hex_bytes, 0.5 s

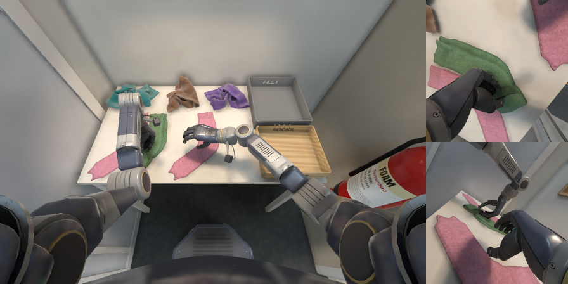R -89 644 391, -56 82 11, -80 -57 17, 50, tips 15 14 125, 21 79 126, 4 79 125, -13 80 122, -27 82 110. L -308 675 379, -31 71 -63, -31 -71 -64, 17, tips 15 -31 125, 21 -63 125, 4 -63 126, -12 -63 122, -28 -65 109. Base. Head 0 58. Camera 1509, 0 85 53, 100 0 0

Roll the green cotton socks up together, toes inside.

8008008008008008007A68008008008008008008008008008008008008008008007FF80369AAB680680489480087F8008007808008007827FF80077A8017FF774801800800800800800
